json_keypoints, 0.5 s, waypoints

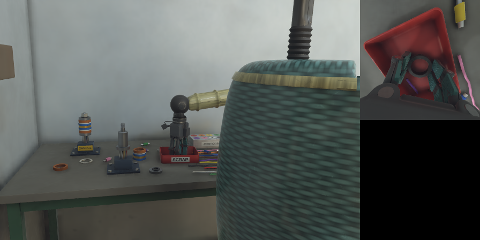R 591 -409 23, 0 0 -100, 1 -100 0, 53. Base. Camera -58 634 433, 52 -83 -20, -85 -53 3
{"arm": {"points": [590.7, -409.6, 143.1, 591.0, -372.5, 23.2, 591.5, -445.8, 23.0]}, "base": [0.0, 0.0, 0.000]}

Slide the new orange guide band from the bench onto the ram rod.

{"arm": {"points": [591.0, -409.8, 155.1, 590.9, -365.5, 35.3, 591.7, -452.9, 34.9]}}
